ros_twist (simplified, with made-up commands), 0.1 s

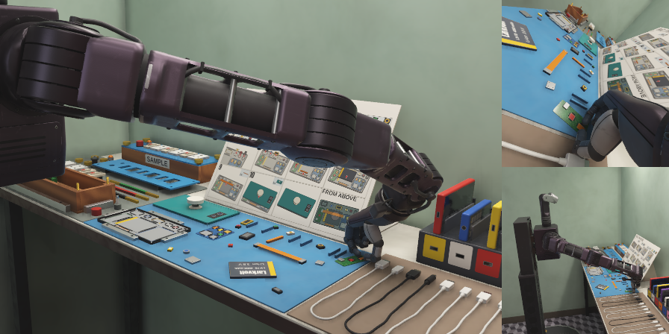R 565 -288 -1, 0 0 -100, 28 96 0, 5, tips 14 22 90, 16 44 91, 5 36 62, -9 34 55, -18 33 50. Base. Camera -247 -711 387, 74 63 -24, 65 -76 3

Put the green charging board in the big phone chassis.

twist: {linear: {x: 0.002, y: 0.001, z: 0.006}, angular: {x: 0.00, y: 0.00, z: 0.00}}
gripper: {position: 0.000}
thumb: {thumb_x: 0.000, thumb_y: 0.000, thumb_z: 0.000}
index: {index_x: 0.000, index_y: 0.000, index_z: 0.000}
middle: {middle_x: 0.000, middle_y: 0.000, middle_z: 0.000}
ring: {ring_x: 0.000, ring_y: 0.000, ring_z: 0.000}
little: {little_x: 0.000, little_y: 0.000, little_z: 0.000}
cmd_vel: {linear: {x: 0.000, y: 0.000}, angular: {z: 0.00}}
